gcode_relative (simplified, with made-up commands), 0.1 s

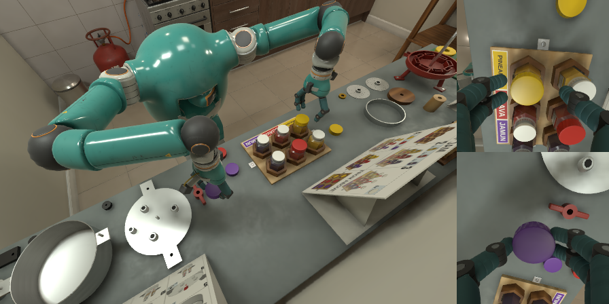R 518 -123 938, -1 -1 -100, -93 -38 1, 40, tips 0 -29 145, 12 28 145, -12 28 147. L 417 313 922, 4 -1 -100, 100 3 4, 61, tips 0 40 145, 12 -38 146, -12 -38 146. Base. Camera 767 -181 1464, -53 24 -82, 49 87 -6

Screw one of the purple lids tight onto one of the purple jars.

T1 G91 G1 X-2.1 Y25.5 Z-0.3 A0.0 B-0.2 C2.7 S25.3
T2 G91 G1 X5.7 Y12.3 Z2.8 A-0.3 B0.1 C8.6 S61.5
